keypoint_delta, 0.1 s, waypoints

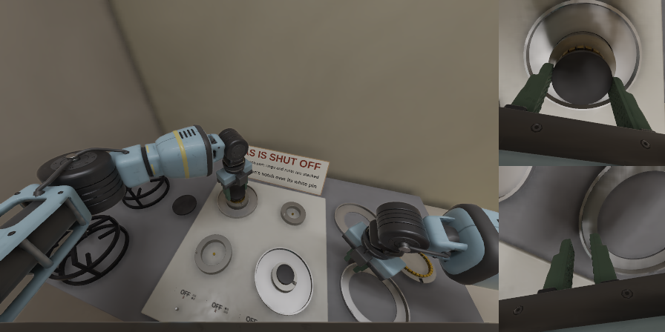R 286 514 155, 0 100 0, 43 0 -90, 20. L -47 489 382, 0 100 0, 76 0 65, 64. Base. Head 0 44. Camera 552, 0 69 73, 100 0 0

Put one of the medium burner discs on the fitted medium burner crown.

R500522500 L499512499492500491513501511 B500500500
